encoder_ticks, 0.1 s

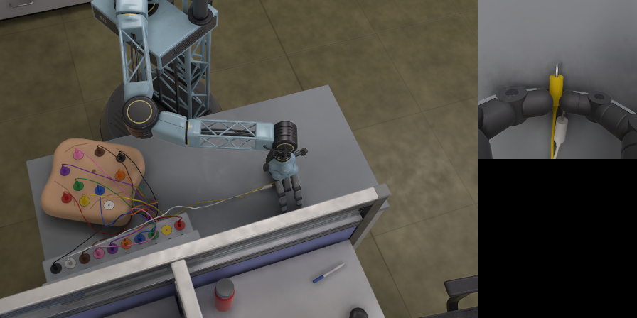R joints -44 103 92 86 -107 89 64, 124 772 4, 4 8 -100, 40 91 9, 4, tips 0 -16 156, 30 108 170, 0 11 159, -30 108 169. Torso joints 548. Base. Camera 952 1186 1811, -39 -28 -88, -67 74 6
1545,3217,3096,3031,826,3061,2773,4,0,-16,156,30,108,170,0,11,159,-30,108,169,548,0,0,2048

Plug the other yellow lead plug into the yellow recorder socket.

1546,3207,3099,3035,835,3066,2776,0,0,-14,156,30,105,171,0,8,158,-30,105,171,548,0,0,2048
